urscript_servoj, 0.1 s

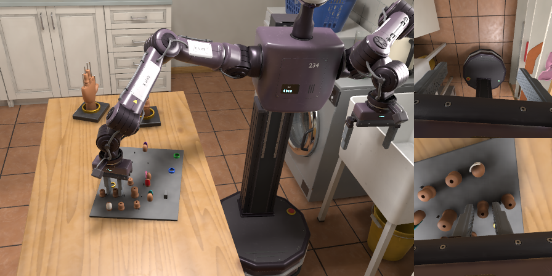R joints -39 119 -1 68 -56 36 105, 414 -646 915, -1 0 -100, -27 -96 0, 29. L joints 143 0 -134 68 -77 64 144, 538 60 1184, 0 0 -100, 0 -100 0, 110. Torso joints 705. Base. Camera 1377 -495 1829, -80 11 -59, 9 99 6
servoj([-0.6804, 2.0719, -0.0137, 1.1867, -0.9819, 0.6274, 1.8308]) # right
rq_move(189) # right
servoj([2.4974, -0.0057, -2.3416, 1.1907, -1.3488, 1.1156, 2.5062]) # left
rq_move(0) # left
set_torso([0.705])
set_base([0.000, 0.000, 0.0000])

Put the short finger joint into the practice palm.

servoj([-0.6792, 2.0664, -0.0131, 1.1914, -0.9789, 0.6206, 1.8320]) # right
set_base([0.000, 0.000, 0.0005])
